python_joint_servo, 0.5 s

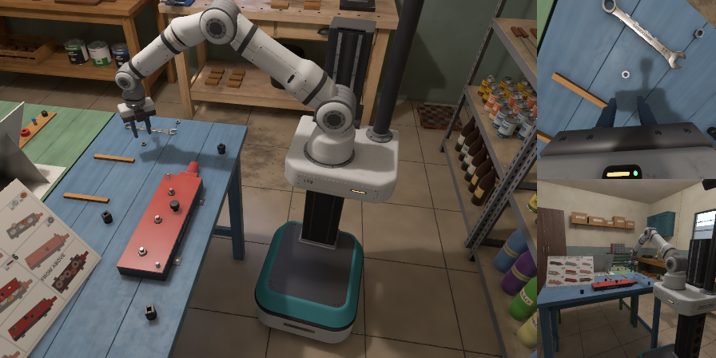R joints 86 50 77 -3 49 -130, 99 -659 86, -4 -6 -100, -72 69 -1, 36. Torso joints 551. Base. Camera 1042 67 898, -70 -19 -68, -27 96 1
arm.servo_j([1.498, 0.881, 1.352, -0.055, 0.856, -2.269])
arm.gripper.move(0.036)
torso.move(0.551)
base.move(0.000, 0.000, 0.000)

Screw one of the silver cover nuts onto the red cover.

arm.servo_j([1.559, 1.018, 1.147, 0.000, 0.978, -2.333])
